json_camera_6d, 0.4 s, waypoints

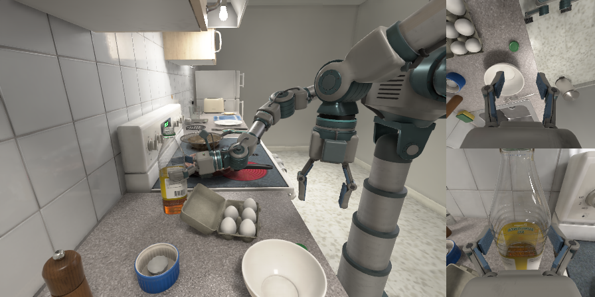R -165 61 629, -98 16 -12, -17 -32 93, 96. L 198 96 406, 0 95 31, 93 12 -35, 62. Base. Camera 394, -1 -95 -31
{"right": {"position": [-0.165, 0.061, 0.629], "rotation": [-0.112, -0.934, -0.340, -0.170, -0.319, 0.932], "gripper": 0.096}, "left": {"position": [0.198, 0.096, 0.406], "rotation": [0.369, -0.285, 0.885, 0.930, 0.117, -0.350], "gripper": 0.062}, "base": [0.000, 0.000, 0.000]}

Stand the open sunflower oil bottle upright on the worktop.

{"right": {"position": [-0.091, 0.041, 0.638], "rotation": [-0.112, -0.934, -0.339, -0.171, -0.318, 0.932], "gripper": 0.096}, "left": {"position": [0.198, 0.096, 0.406], "rotation": [0.369, -0.284, 0.885, 0.930, 0.117, -0.350], "gripper": 0.062}, "base": [0.000, 0.000, 0.000]}
